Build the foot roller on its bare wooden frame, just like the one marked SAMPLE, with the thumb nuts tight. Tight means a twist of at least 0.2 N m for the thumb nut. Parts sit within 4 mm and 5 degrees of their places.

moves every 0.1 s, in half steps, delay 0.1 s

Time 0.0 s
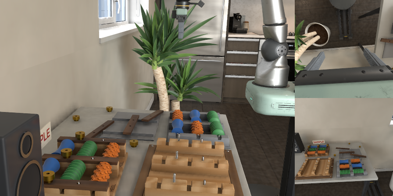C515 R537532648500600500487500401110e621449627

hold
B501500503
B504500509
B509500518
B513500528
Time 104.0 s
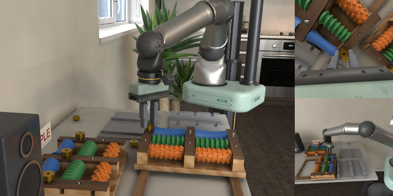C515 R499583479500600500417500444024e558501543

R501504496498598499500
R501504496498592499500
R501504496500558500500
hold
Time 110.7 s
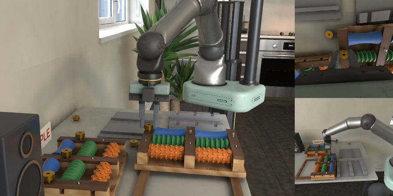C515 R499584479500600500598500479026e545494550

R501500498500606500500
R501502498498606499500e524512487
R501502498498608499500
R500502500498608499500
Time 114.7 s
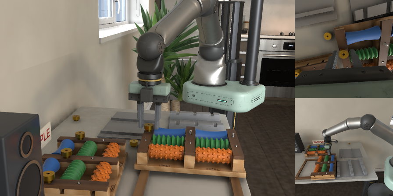C515 R499584478500600500599500487036e544494550

R500500500499394502500
R500500500502394501500
R500500500502394501500
R500500500500394500500e481498510
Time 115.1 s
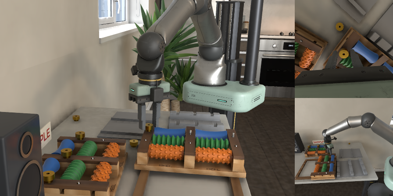C515 R499584478500600500577500564036e539493553

R499500502500394500500
R500502500500394500500
R500500500500394500500
R500500500500394500500
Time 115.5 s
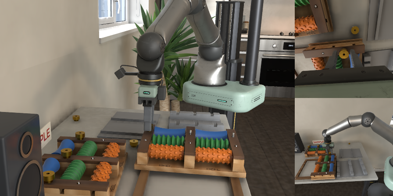C515 R499584478500600500505500600036e534493555

R500500500500394500500
R500500500500402500500
R500500500500440500500
hold
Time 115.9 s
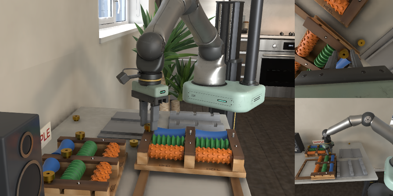C515 R499584478500600500431500573036e528493558

R500500500500498500500
R500500500500500500464
hold
hold
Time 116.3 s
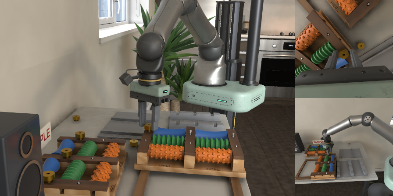C515 R499584478500600500425500566028e528493558

hold
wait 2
R500500500500546500500e515496493
R500500500500592500500
R500500500498606499500
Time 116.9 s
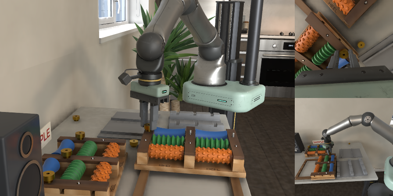C515 R499584478500600500436500577026e529493557

R500500500498606499500
R501500498500606500500
R501500498500606500500
R501500498498606499500
